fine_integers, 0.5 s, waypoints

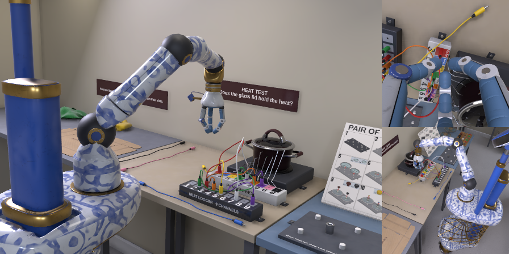R 549 -131 199, -3 -2 -100, 91 -42 -2, 12, tips 0 -14 146, 12 7 147, -13 7 147. Base. Camera -822 -814 590, 84 48 -24, 50 -87 4
54936,-13088,19872,-26465,-16888,529,1235,0,-1440,14645,1185,674,14673,-1269,697,14659,0,0,0

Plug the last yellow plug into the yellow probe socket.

60898,-8535,8494,-26352,-17095,575,1233,0,-1416,14619,1189,677,14668,-1256,698,14662,-6,15,1
